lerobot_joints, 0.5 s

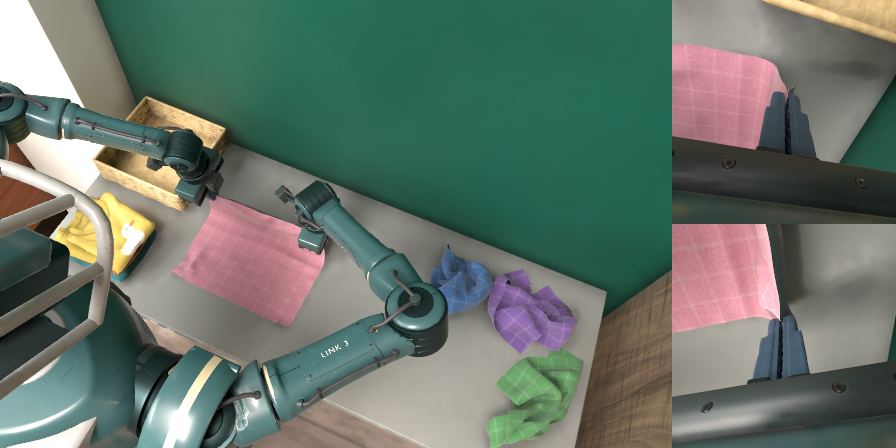R joints 98 45 -113 104 -98 67 -30, 489 -205 870, 18 0 -98, 98 2 18, 1. L joints 95 23 -108 96 82 -70 -14, 490 61 871, 19 -1 -98, 98 0 19, 2. Torso joints 368. Base. Camera -14 -397 1911, 46 15 -88, 39 -92 5
{"right_j1.pos": 98.2, "right_j2.pos": 44.9, "right_j3.pos": -113.2, "right_j4.pos": 104.0, "right_j5.pos": -98.2, "right_j6.pos": 66.6, "right_j7.pos": -30.0, "right_grip.pos": 1, "left_j1.pos": 94.6, "left_j2.pos": 22.6, "left_j3.pos": -108.0, "left_j4.pos": 95.8, "left_j5.pos": 81.7, "left_j6.pos": -69.9, "left_j7.pos": -14.1, "left_grip.pos": 2, "t1.pos": 367.8, "forward.pos": 0.0, "left.pos": 0.0, "turn_left.pos": 0.0}

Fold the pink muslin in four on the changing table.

{"right_j1.pos": 100.2, "right_j2.pos": 52.8, "right_j3.pos": -116.2, "right_j4.pos": 124.8, "right_j5.pos": -114.8, "right_j6.pos": 66.9, "right_j7.pos": -12.7, "right_grip.pos": 0, "left_j1.pos": 97.0, "left_j2.pos": 25.9, "left_j3.pos": -110.7, "left_j4.pos": 115.7, "left_j5.pos": 67.9, "left_j6.pos": -72.0, "left_j7.pos": 5.5, "left_grip.pos": 0, "t1.pos": 369.5, "forward.pos": 0.0, "left.pos": -0.1, "turn_left.pos": 0.0}
